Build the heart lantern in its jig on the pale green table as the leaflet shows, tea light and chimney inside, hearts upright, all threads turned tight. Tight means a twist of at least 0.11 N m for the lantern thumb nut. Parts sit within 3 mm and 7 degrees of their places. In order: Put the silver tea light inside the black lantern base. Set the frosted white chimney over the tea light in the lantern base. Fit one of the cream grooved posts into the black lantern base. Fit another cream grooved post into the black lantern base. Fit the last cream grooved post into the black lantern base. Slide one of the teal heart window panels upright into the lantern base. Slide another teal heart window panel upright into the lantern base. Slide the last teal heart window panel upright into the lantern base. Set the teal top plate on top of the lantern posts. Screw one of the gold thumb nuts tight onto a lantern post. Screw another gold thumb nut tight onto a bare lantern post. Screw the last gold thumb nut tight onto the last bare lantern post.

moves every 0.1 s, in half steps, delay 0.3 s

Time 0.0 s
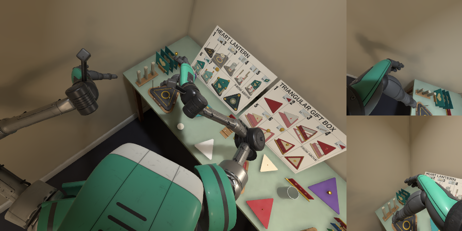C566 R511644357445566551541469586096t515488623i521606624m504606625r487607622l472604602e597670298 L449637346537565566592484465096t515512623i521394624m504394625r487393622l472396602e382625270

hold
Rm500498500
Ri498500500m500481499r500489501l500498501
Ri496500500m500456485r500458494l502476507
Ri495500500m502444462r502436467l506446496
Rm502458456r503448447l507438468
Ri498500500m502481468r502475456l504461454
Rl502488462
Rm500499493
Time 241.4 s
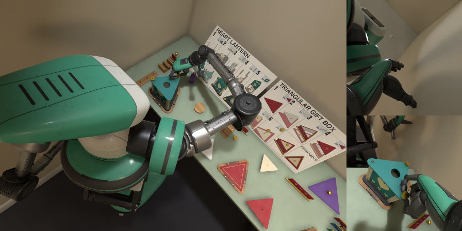C566 R527703393499600501400499506003t507534607i528559607m507544571r490540565l479540558e580641318 L397677355449447567439578515096t515512623i521394624m504394625r487393622l472396602e377688255

Rt507503498i496497498
Rt507503498i495498498
Rt508503498i495497498
Rt508503497i495496497
Rt507503497i496495497
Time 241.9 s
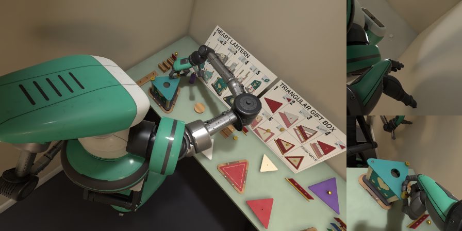C566 R527703393499600501400499506004t510533607i525560608m507544571r490540565l479540558e580641318 L397677355449447567439578515096t515512623i521394624m504394625r487393622l472396602e377688255

hold
Rt503498500i498500500
Rt502497500i499503500
Rt501497500i499504500
Rt496498499i503503499
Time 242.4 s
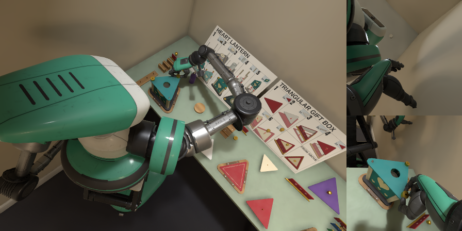C566 R527703393499600501400499506007t518531607i518563608m507544571r490540565l479540558e580641318 L397677355449447567439578515096t515512623i521394624m504394625r487393622l472396602e377688255

Rt491500500i509500500
Rt487502500i512497500
Rt489503500i510496500
Rt494504499i504495499
Rt501506499i499493499
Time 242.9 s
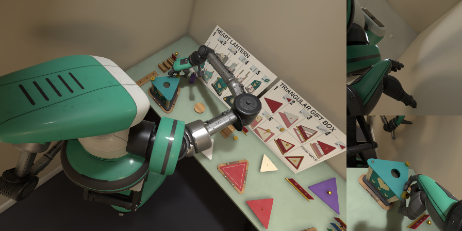C566 R527703393499600501400499506012t514528607i523566608m507544571r490540565l479540558e580641318 L397677355449447567439578515096t515512623i521394624m504394625r487393622l472396602e377688255

Rt505508499i496492499
Rt505506499
Rt505504499i497496498
Ri496497498
Rt506503498i495497498
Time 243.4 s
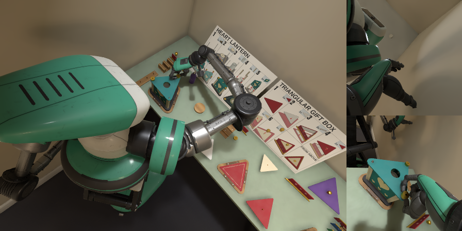C566 R527703393499600501400499506002t507534607i528558608m507544571r490540565l479540558e580641318 L397677355449447567439578515096t515512623i521394624m504394625r487393622l472396602e377688255

Rt507503498i495498498
Rt508503498i495497498
Rt508503498i495496498
Rt507503497i495495497
Rt506504497
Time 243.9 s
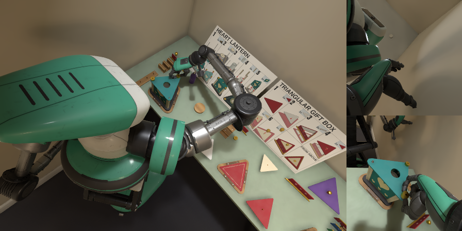C566 R527703393499600501400499506005t511533607i524561609m507544571r490540565l479540558e580641318 L397677355449447567439578515096t515512623i521394624m504394625r487393622l472396602e377688255

Rt504498499i498500499
Rt503497499i500502499
Rt502497500i500504500
Rt498498500i501503500
Rt493499500i506501500
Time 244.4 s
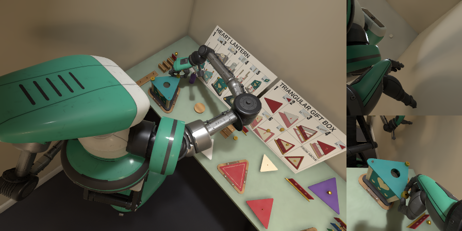C566 R527703393499600501400499506009t519530607i518563608m507544571r490540565l479540558e580641318 L397677355449447567439578515096t515512623i521394624m504394625r487393622l472396602e377688255

Rt488501500i511498500
Rt487503500i511496500
Rt492504500i507495500
Rt498506499i501494499
Rt504507499i497493498
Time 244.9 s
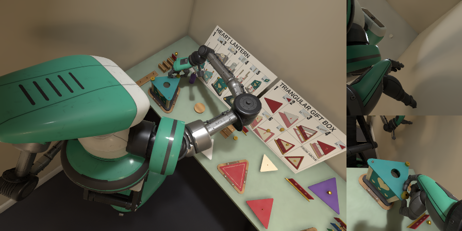C566 R527703393499600501400499506012t511528607i526565608m507544571r490540565l479540558e580641318 L397677355449447567439578515096t515512623i521394624m504394625r487393622l472396602e377688255

Rt505507499i496493498
Rt505504499i496495499
Rt505503499i496497499
Rt506503498i496497498
Rt507503498i496497498
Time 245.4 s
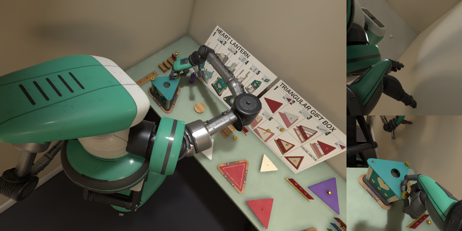C566 R527703393499600501400499506002t507534607i528558608m507544571r490540565l479540558e580641318 L397677355449447567439578515096t515512623i521394624m504394625r487393622l472396602e377688255

Rt507503498i495497498
Rt508503498i494497498
Rt508503497i495496497
Rt507504497i496495497
Rt505504497
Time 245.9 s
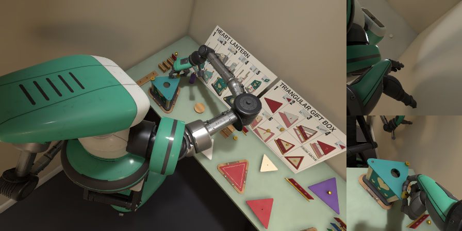C566 R527703393499600501400499506005t512533607i523562609m507544571r490540565l479540558e580641318 L397677355449447567439578515096t515512623i521394624m504394625r487393622l472396602e377688255

Rt503498500i499501500
Rt502497500i500504500
Rt500497500
Rt495498499i504502499
Rt489500500i509499500
